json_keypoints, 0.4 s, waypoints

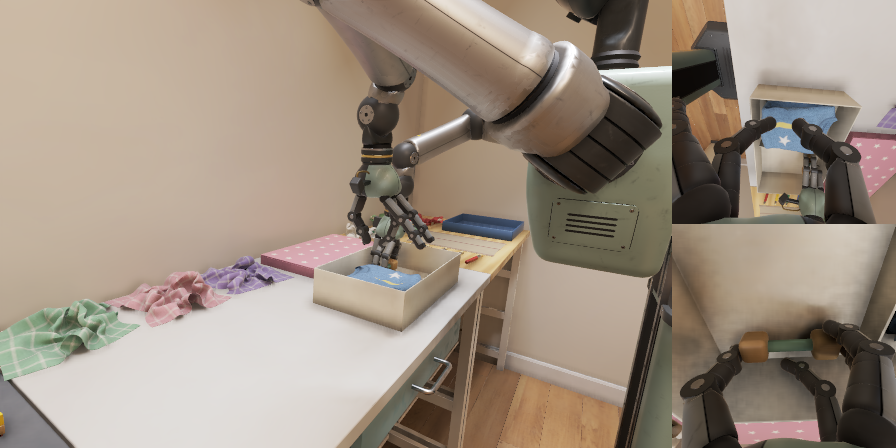R 509 -199 33, 11 0 -99, -1 100 0, 105, tips 0 -55 145, 23 51 147, 0 68 145, -23 1 145. L 392 108 185, -1 -8 -100, 100 0 -1, 17, tips 0 18 145, 23 -102 129, 0 -17 147, -23 -102 129. Base. Camera 64 754 352, 54 -82 -19, -83 -55 5
{"right": {"points": [495.7, -198.5, 152.4, 509.1, -261.5, 33.4, 508.2, -136.5, 32.8], "thumb": [0.0, -55.1, 144.9], "index": [23.0, 51.4, 147.2], "middle": [0.0, 67.5, 145.3], "ring": [-23.0, 1.1, 144.6]}, "left": {"points": [393.1, 117.9, 304.6, 410.6, 108.5, 184.8, 373.3, 108.3, 185.2], "thumb": [0.0, 18.4, 144.7], "index": [23.0, -102.4, 129.0], "middle": [0.0, -16.6, 146.7], "ring": [-23.0, -102.3, 129.3]}, "base": [0.0, 0.0, 0.000]}

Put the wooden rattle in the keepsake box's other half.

{"right": {"points": [495.7, -198.1, 147.8, 509.0, -253.5, 28.7, 508.3, -143.5, 28.2], "thumb": [0.0, -43.1, 145.8], "index": [23.0, 52.0, 147.2], "middle": [0.0, 48.6, 148.3], "ring": [-23.0, 1.0, 144.6]}, "left": {"points": [393.1, 118.0, 304.6, 410.8, 108.5, 184.8, 373.1, 108.4, 185.2], "thumb": [0.0, 18.9, 144.8], "index": [23.0, -102.1, 129.2], "middle": [0.0, -16.3, 146.8], "ring": [-23.0, -102.5, 129.3]}}
